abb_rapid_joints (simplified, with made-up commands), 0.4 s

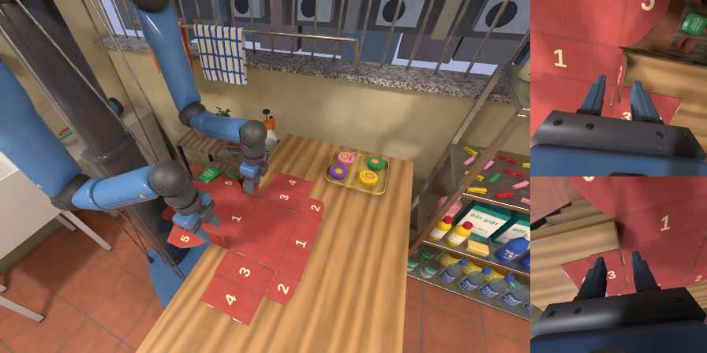R joints -14 -10 124 4 -105 17, 381 -127 1007, 14 11 -98, 2 99 11, 40. L joints -18 1 106 2 -112 18, 396 105 966, -10 0 -99, 1 100 0, 41. Torso joints 830. Base. Camera 693 -379 1574, -32 63 -71, 91 41 -5
T_ROB_R: MoveAbsJ [-13.8,-10.2,124.4,4.0,-104.7,16.8], v10, fine, tool0;
T_ROB_R: g_MoveTo 40.3;
T_ROB_L: MoveAbsJ [-18.0,0.8,106.1,2.1,-112.5,17.9], v10, fine, tool0;
T_ROB_L: g_MoveTo 40.5;
Set_torso [830.4];
Set_base [0.0,0.0,0.0];

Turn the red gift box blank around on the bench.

T_ROB_R: MoveAbsJ [-13.6,-10.1,124.2,4.0,-104.8,16.6], v10, fine, tool0;
T_ROB_L: MoveAbsJ [-18.2,0.8,106.2,1.9,-112.5,18.0], v10, fine, tool0;
T_ROB_L: g_MoveTo 0.5;
Set_base [0.2,-0.1,0.0];
